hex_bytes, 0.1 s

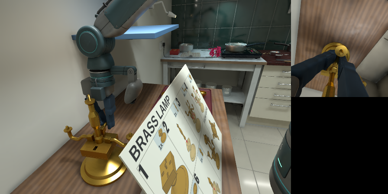R -132 294 407, -2 100 -7, 97 0 -23, 10. Base. Camera 412, -2 45 89, 100 5 0

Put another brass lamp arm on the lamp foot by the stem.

7FF7FF830800800800FFF800800800
